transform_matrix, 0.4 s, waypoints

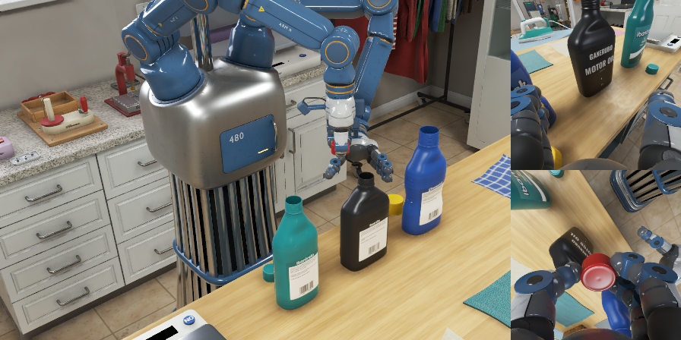R 563 -23 1171, 0 0 -100, -76 66 0, 28, tips 0 -26 114, 16 25 117, -16 25 117. L 510 90 1034, 72 -63 -30, -66 -75 0, 115, tips 0 72 116, 15 -71 117, -15 -71 117. Camera 1395 -824 1765, -72 49 -49, 60 80 -7
right matrix: -0.655 -0.755 0.004 0.563 -0.755 0.655 0.002 -0.023 -0.005 -0.001 -1.000 1.171; gripper: 0.028; thumb: 0.000 -0.026 0.114; index: 0.016 0.025 0.117; middle: -0.016 0.025 0.117
left matrix: 0.224 -0.661 0.716 0.510 -0.194 -0.751 -0.632 0.090 0.955 0.002 -0.297 1.034; gripper: 0.115; thumb: 0.000 0.072 0.116; index: 0.015 -0.071 0.117; middle: -0.015 -0.071 0.117

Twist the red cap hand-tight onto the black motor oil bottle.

right matrix: -0.080 -0.997 0.001 0.628 -0.997 0.080 0.000 -0.018 0.000 -0.001 -1.000 1.205; gripper: 0.013; thumb: 0.000 -0.011 0.107; index: 0.013 0.012 0.111; middle: -0.014 0.012 0.111
left matrix: 0.153 -0.661 0.734 0.534 -0.137 -0.750 -0.647 0.025 0.979 -0.001 -0.205 1.013
